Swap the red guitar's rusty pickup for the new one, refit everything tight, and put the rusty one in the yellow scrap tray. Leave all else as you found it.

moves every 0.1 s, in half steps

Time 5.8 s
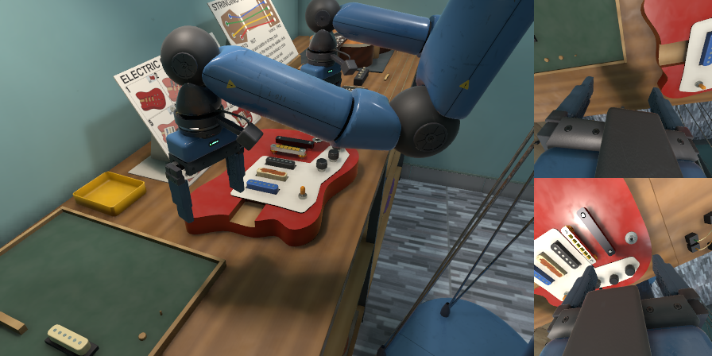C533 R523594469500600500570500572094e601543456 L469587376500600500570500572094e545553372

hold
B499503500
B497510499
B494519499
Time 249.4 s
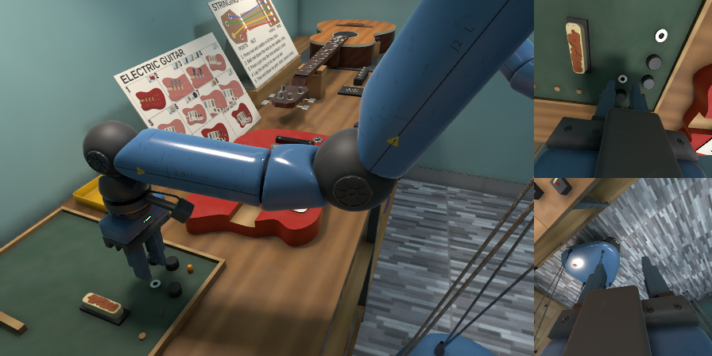C533 R614601493500600500574500567060e632563418 L441614366501600500543500590026e518555347

L497518499501486502500
hold
hold
hold
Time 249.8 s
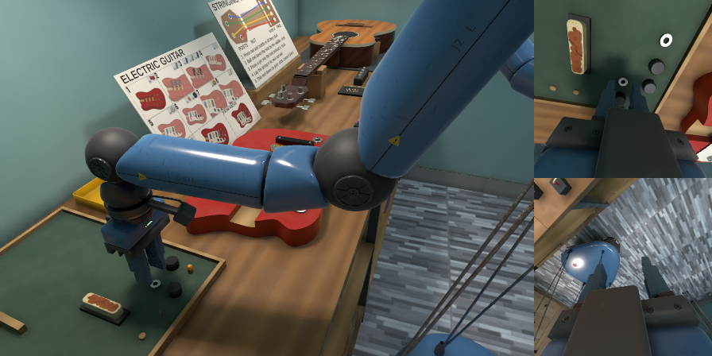C533 R614601493500600500574500567060e632563418 L441616366500600500540500592026e518555347

L501520502
L501538502
L503536501
L502524499
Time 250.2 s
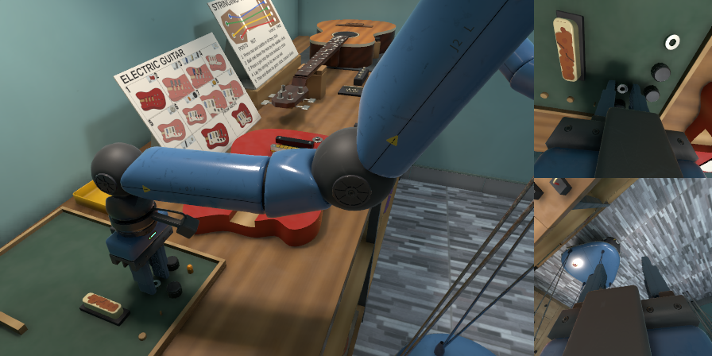C533 R614601493500600500574500567060e632563418 L441623366500600500540500592026e518555347

L502512499
hold
L500500500
L500500500500500500473
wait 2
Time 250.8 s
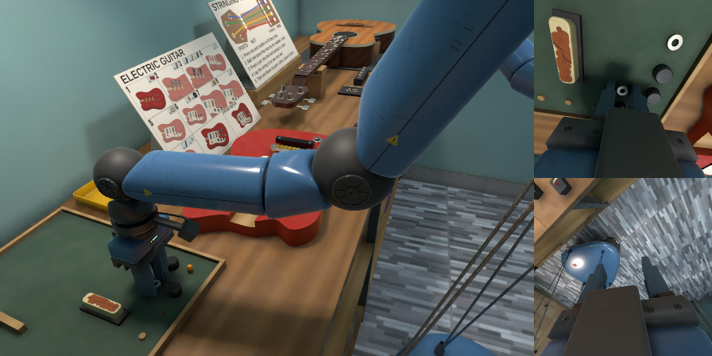C533 R614601493500600500574500567060e632563418 L441624366500600500540500592026e518555347

hold
hold
hold
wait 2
L500488500
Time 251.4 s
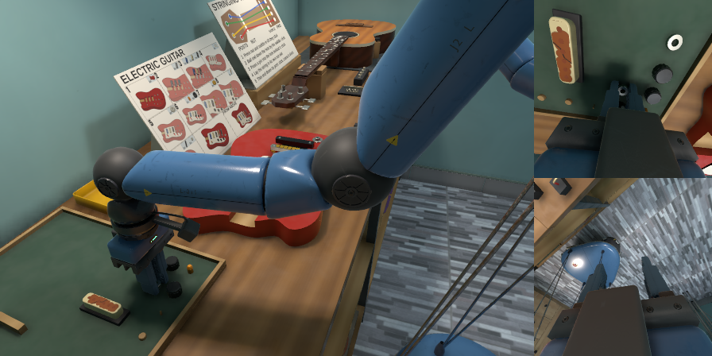C533 R614601493500600500574500567060e632563418 L441624366500600500540500592016e518555347

L500472500
L503450503500496500500
L510430509500492500500
L528416527500482500500
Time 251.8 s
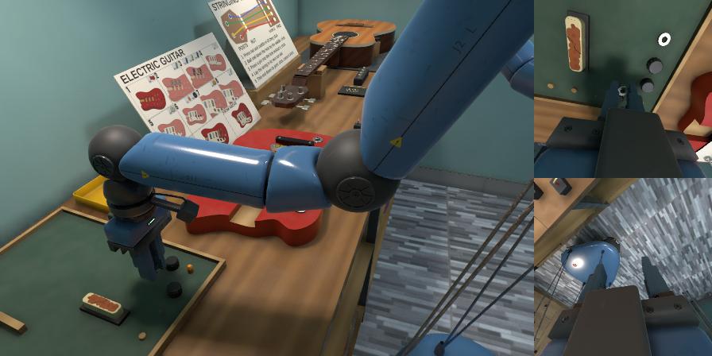C533 R614601493500600500574500567060e632563418 L442613367500600500537500593016e519555347

L549412547499470498500
L570432564499458498500
L581456577499448498500
L588478583499442498500
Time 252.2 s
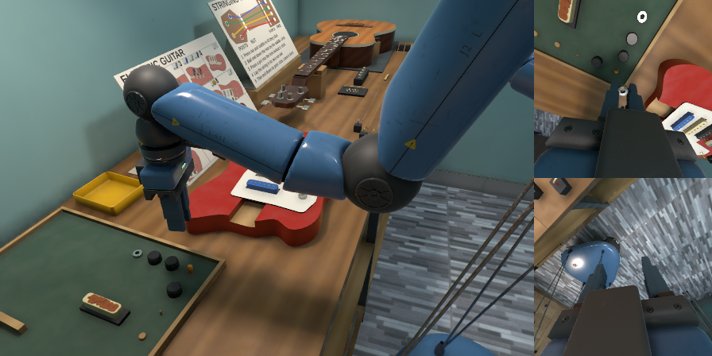C533 R614601493500600500574500567060e632563418 L456598380499600500507500600016e528558350

L591492586502438499500
L591498586502438499500
L591500586501438497500
L592500588501438497500
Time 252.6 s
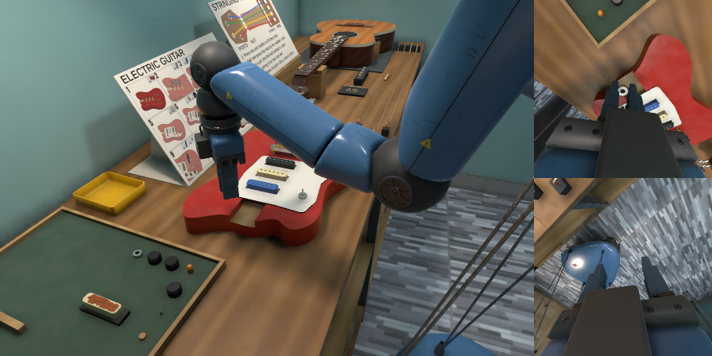C533 R614601493500600500574500567060e632563418 L475597399500600500461500592016e537560353

L592500588502438499500
L592502588502438499500
L591502586502438499500
L591500586502440499500
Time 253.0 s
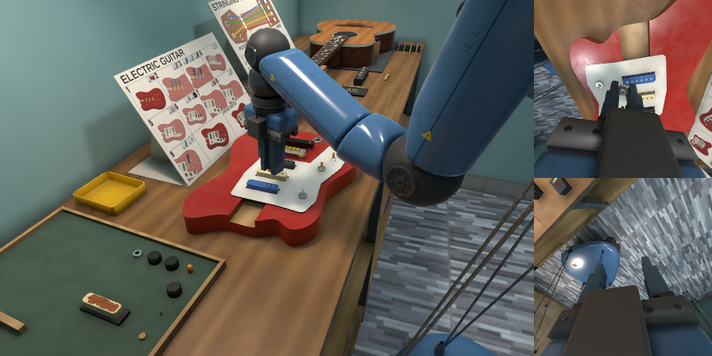C533 R614601493500600500574500567060e632563418 L493597415499600500428500569016e542561357

L592500588501440497500
L592500588499438498500
L591500586500438500500
L588502583502446499500
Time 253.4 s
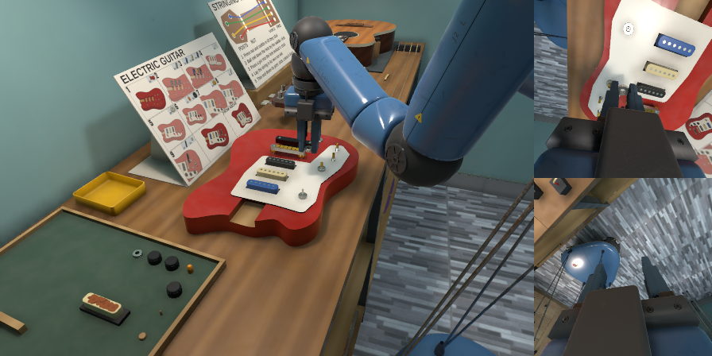C533 R614601493500600500574500567060e632563418 L513597434500600499404500529016e545559365

L581504577502456499500
L560510557502468499500
L536516535502480499500
L517512515
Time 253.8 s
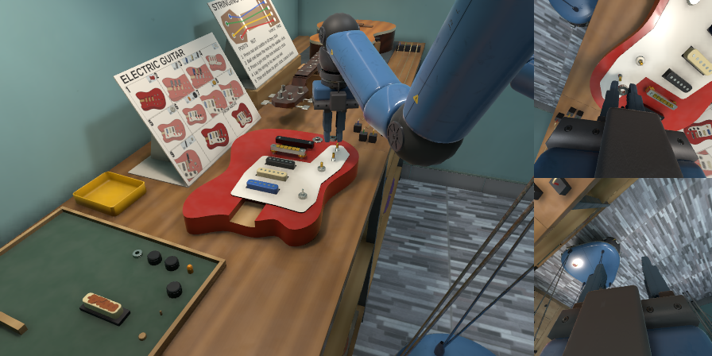C533 R614601493500600500574500567060e632563418 L529599449500600500400500499016e547556373

hold
L500500500
hold
L500504500
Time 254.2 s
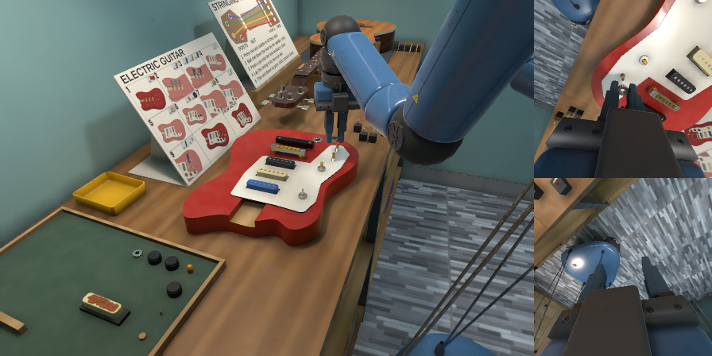C533 R614601493500600500574500567060e632563418 L529600449500600500400500498016e548556373

L501520502
L500536500500498500500
L500536500
L500530500
